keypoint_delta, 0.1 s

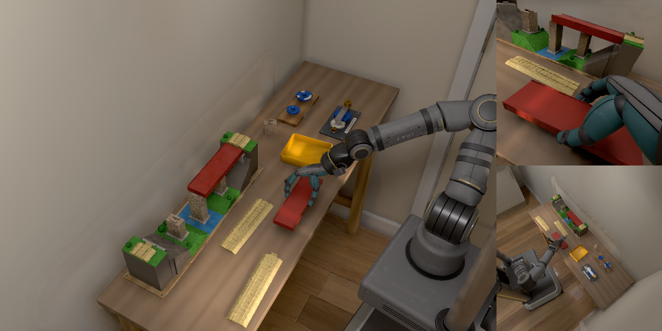R 121 1053 918, -25 85 -46, -87 0 49, 53, tips 12 7 105, 17 73 105, 3 74 105. Base. Camera 1095, -1 71 70, 100 2 0

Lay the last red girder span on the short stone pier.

R500493501487500506513500491t500512499i500491500m500496499 B500500500
